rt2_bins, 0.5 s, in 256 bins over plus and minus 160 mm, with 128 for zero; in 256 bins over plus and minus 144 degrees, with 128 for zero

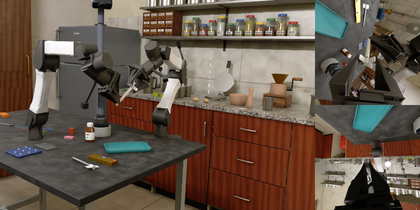R 286 51 212, -37 72 -58, -81 -56 -17, 11. L 230 123 270, 26 -77 -58, 34 -49 80, 50. Camera 1540 -62 412, -96 22 -16, 21 98 4

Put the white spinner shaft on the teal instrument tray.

0 128 128 128 128 128 128 236 128 126 129 128 127 127 18
